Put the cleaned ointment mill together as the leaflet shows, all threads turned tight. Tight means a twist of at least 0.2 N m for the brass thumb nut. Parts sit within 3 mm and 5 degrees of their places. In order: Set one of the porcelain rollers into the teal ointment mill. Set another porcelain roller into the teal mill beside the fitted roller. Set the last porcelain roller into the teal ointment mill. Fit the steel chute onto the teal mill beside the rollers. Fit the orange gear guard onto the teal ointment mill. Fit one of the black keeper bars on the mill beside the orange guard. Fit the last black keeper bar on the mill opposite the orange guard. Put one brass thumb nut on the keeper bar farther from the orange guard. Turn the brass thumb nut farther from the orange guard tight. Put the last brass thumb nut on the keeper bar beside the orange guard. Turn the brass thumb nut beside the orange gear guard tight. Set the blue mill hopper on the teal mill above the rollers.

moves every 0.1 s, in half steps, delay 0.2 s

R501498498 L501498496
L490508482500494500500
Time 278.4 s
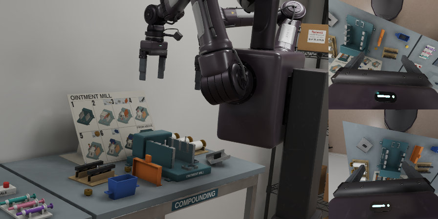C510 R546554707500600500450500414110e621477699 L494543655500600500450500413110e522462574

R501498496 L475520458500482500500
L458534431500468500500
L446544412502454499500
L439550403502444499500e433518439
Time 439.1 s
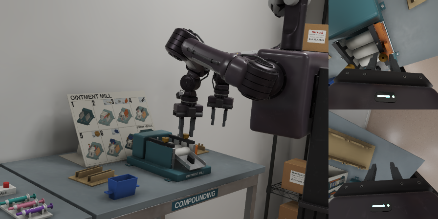C510 R571602768500600500597500475040e642512760 L532604709500600500585500552033e518510639

L501498498500384500500e504504505
L501498496500384500500e501504502
L501498496500384500500e503500503
L501498498500384500500e504502505
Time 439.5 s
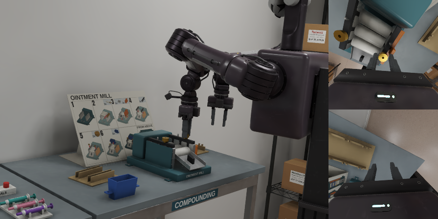C510 R571602768500600500597500475040e642512760 L532604709500600500513500599033e518511639

L501500498500384500500e504502505
L501498496500382500500e504500505
L501498496500384500500e504502505
L501498498500384500500e504504505
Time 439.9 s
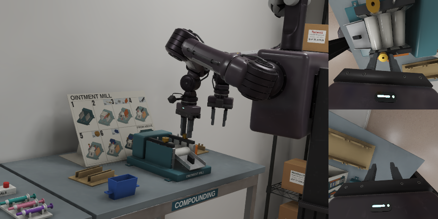C510 R571602768500600500597500475040e642512760 L532604709500600500430500572033e519510640

L501498498500384500500e504504505
L501500496500384500500e501506504
L501500496500384500500e501504502
L501498496500402500500
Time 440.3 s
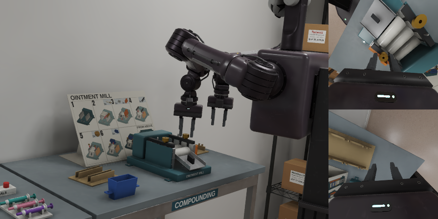C510 R571602768500600500597500475040e642512760 L532604709500600500400500491033e519511640

L501498496500448500500e501506504
L501500498500484500500
hold
hold
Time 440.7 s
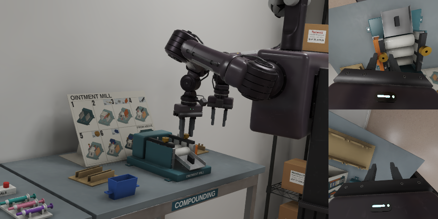C510 R571602768500600500597500475040e642512760 L532604709500600500415500447033e518511640

L501498496502502499485
hold
L499498496500500500500
hold
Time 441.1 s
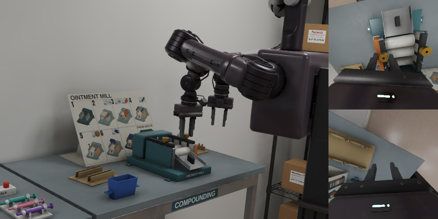C510 R571602768500600500597500475040e642512760 L532604709500600500415500448033e518511639

hold
hold
L501500498500518500500
L501500498500564500500
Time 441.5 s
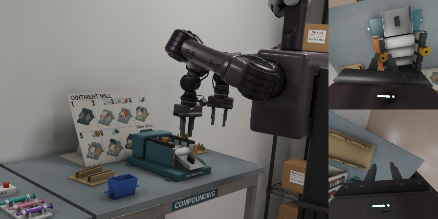C510 R571602768500600500597500475040e642512760 L532604709500600500415500448025e518511639

L501500498500602500500e517474507
L501500498500614500500
L501500498500616500500
L501500498500618500500e523470508
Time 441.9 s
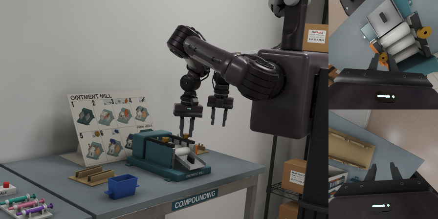C510 R571602768500600500597500475040e642512760 L532604709500600500401500511025e521506640

L501500498500618500500
L501500498500616500500e528468508
L501500498500616500500
L501500498500616500500e521482506
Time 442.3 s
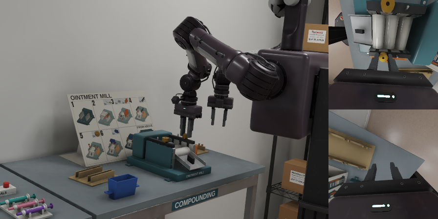C510 R571602768500600500597500475040e642512760 L532604709500600500447500585025e526499641

L503500497500616500500e509496503
L503500497500616500500e503502503
L503500497500616500500e501502504
L503500497500616500500e501502504
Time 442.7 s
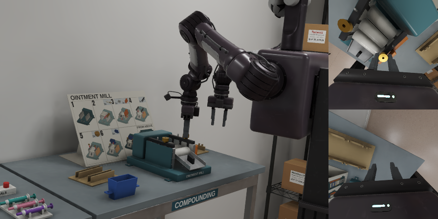C510 R571602768500600500597500475040e642512760 L532604709500600500533500594025e529496642

L503500497500616500500e501504504
L503500495500616500500e501504502
L501500496500616500500e501504502
L501500496500616500500e499506504
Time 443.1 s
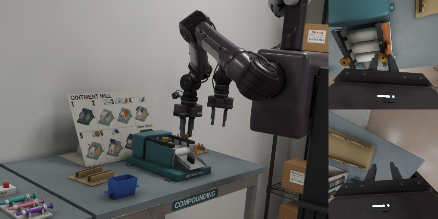C510 R571602768500600500597500475040e642512760 L532604709500600500594500534025e529495642

L501500496500616500500e499506504
L501500496500616500500e501506504
L501500496500616500500e504504505
L501500496500618500500e504504505
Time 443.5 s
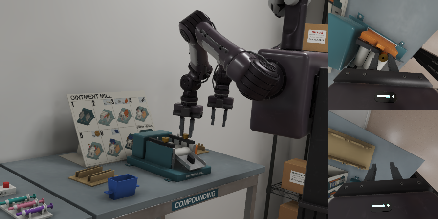C510 R571602768500600500597500475040e642512760 L532604709500600500585500448025e529495642

L501500496500618500500e502504506
L501500496500616500500e502504506
L501500498500598500500
L501500498500552500500
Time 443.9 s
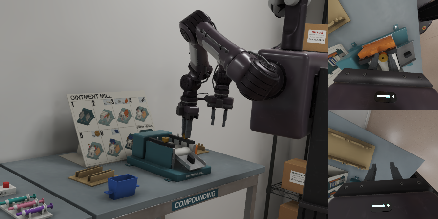C510 R571602768500600500597500475040e642512760 L532604709500600500512500401025e529495642

hold
hold
L501500496500500500510
L501500496500500500507
hold
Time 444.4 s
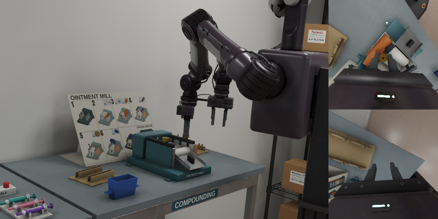C510 R571602768500600500597500475040e642512760 L532604709500600500489500401025e530494642

hold
hold
L501498498
L501498498500496500500
L501498498500460500500
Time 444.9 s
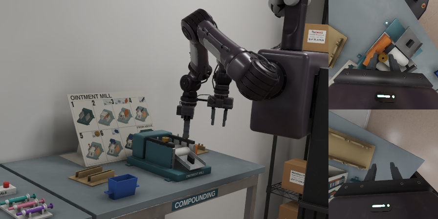C510 R571602768500600500597500475040e642512760 L532604709500600500489500401032e530494642

L501498498500414500500
L499498498500390500500
L499498496500384500500
L501500496501384502500
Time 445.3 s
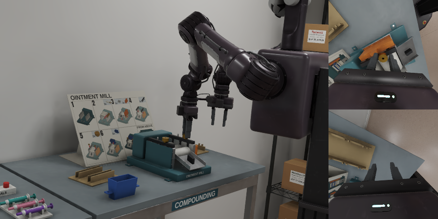C510 R571602768500600500597500475040e642512760 L532604710500600500543500410032e526498641

L501498498501384502500
L501498498500384500500
L501500496502384499500
L501500496502384499500
